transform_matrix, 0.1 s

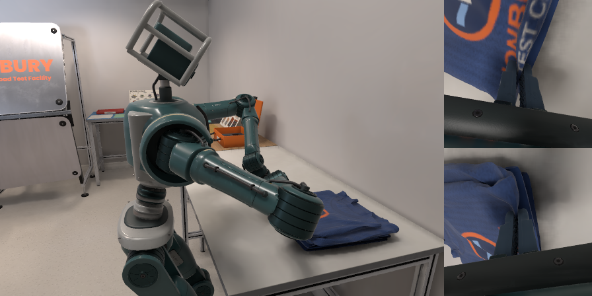R 429 -147 67, 47 12 -87, -88 -5 -48, 4. L 424 17 66, 49 -3 -87, -87 -9 -49, 7. Base. Camera 30 -895 581, 18 94 -28, 98 -19 -1
right matrix: 0.101 -0.877 0.469 0.429 -0.991 -0.049 0.123 -0.147 -0.085 -0.477 -0.875 0.067; gripper: 0.004
left matrix: 0.060 -0.867 0.494 0.424 -0.996 -0.088 -0.034 0.017 0.073 -0.490 -0.869 0.066; gripper: 0.007
base: 0.000 0.000 0.000

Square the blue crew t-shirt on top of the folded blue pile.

right matrix: 0.095 -0.866 0.492 0.424 -0.992 -0.040 0.120 -0.146 -0.084 -0.499 -0.862 0.066; gripper: 0.000
left matrix: 0.058 -0.855 0.515 0.419 -0.996 -0.087 -0.032 0.016 0.073 -0.511 -0.856 0.066; gripper: 0.004
